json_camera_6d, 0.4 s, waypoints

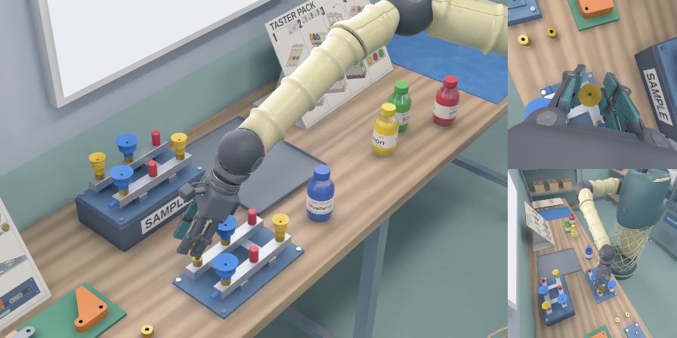R -129 144 1568, -45 76 46, -23 -60 76, 34. Camera 1996, 0 -79 -61
{"arm": {"position": [-0.129, 0.144, 1.568], "rotation": [-0.860, -0.241, -0.450, -0.232, -0.601, 0.765], "gripper": 0.034}}

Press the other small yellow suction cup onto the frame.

{"arm": {"position": [-0.128, 0.149, 1.573], "rotation": [-0.860, -0.242, -0.450, -0.231, -0.601, 0.765], "gripper": 0.029}}
